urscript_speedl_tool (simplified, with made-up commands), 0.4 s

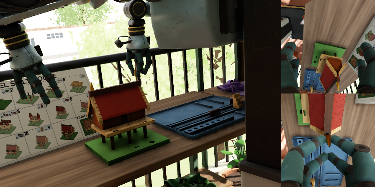R -19 150 998, -3 100 6, -60 -7 80, 6, tips 19 -11 131, 19 12 131, -19 5 130, -19 -6 131. L -289 141 717, 14 98 16, -73 0 68, 112, tips 19 66 131, 19 -66 131, -19 -66 131, -19 66 131. Base. Camera 398, -2 23 97, 99 11 0

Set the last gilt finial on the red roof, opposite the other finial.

right: speedl(in_tool([-0.001, 0.000, 0.011, 0.00, 0.00, 0.00]), a=5)
right: rq_move(255)
right: set_thumb([0.000, 0.000, 0.000])
right: set_index([0.000, 0.000, 0.000])
right: set_middle([0.000, 0.000, 0.000])
right: set_ring([0.000, 0.000, 0.000])
left: speedl(in_tool([0.000, 0.000, 0.000, 0.00, 0.00, 0.00]), a=5)
left: rq_move(1)
left: set_thumb([0.000, 0.000, 0.000])
left: set_index([0.000, 0.000, 0.000])
left: set_middle([0.000, 0.000, 0.000])
left: set_ring([0.000, 0.000, 0.000])
set_base([0.000, 0.000, 0.000])
